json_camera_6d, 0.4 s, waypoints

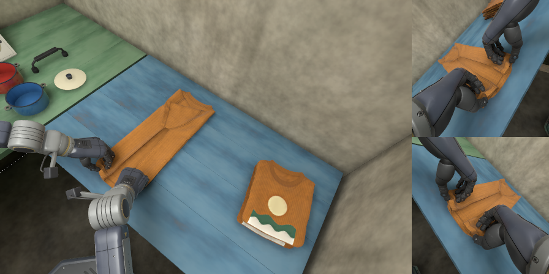R -244 161 738, -20 48 85, 17 -84 51, 17, tips 16 30 125, 21 63 125, 4 61 125, -13 59 122, -28 60 109. L -339 97 766, -4 60 80, -90 33 -29, 15, tips 16 -31 124, 21 -60 126, 4 -61 125, -12 -59 122, -28 -60 109. Base. Camera 1531, 11 -53 -84
{"right": {"position": [-0.244, 0.161, 0.738], "rotation": [-0.964, -0.252, -0.089, 0.173, -0.841, 0.513], "gripper": 0.017, "thumb": [0.016, 0.030, 0.125], "index": [0.021, 0.063, 0.125], "middle": [0.004, 0.061, 0.125], "ring": [-0.013, 0.059, 0.122], "little": [-0.028, 0.060, 0.109]}, "left": {"position": [-0.339, 0.097, 0.766], "rotation": [0.439, 0.728, -0.526, -0.898, 0.331, -0.291], "gripper": 0.015, "thumb": [0.016, -0.031, 0.124], "index": [0.021, -0.060, 0.126], "middle": [0.004, -0.061, 0.125], "ring": [-0.012, -0.059, 0.122], "little": [-0.028, -0.060, 0.109]}, "base": [0.000, 0.000, 0.000]}

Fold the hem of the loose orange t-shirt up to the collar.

{"right": {"position": [-0.241, 0.160, 0.743], "rotation": [-0.964, -0.253, -0.086, 0.174, -0.838, 0.518], "gripper": 0.000, "thumb": [0.015, 0.038, 0.124], "index": [0.021, 0.055, 0.126], "middle": [0.004, 0.054, 0.126], "ring": [-0.013, 0.049, 0.122], "little": [-0.027, 0.050, 0.110]}, "left": {"position": [-0.338, 0.094, 0.771], "rotation": [0.441, 0.728, -0.525, -0.897, 0.331, -0.294], "gripper": 0.000, "thumb": [0.015, -0.038, 0.125], "index": [0.021, -0.051, 0.126], "middle": [0.004, -0.053, 0.125], "ring": [-0.012, -0.051, 0.122], "little": [-0.028, -0.052, 0.109]}, "base": [0.000, 0.000, 0.000]}
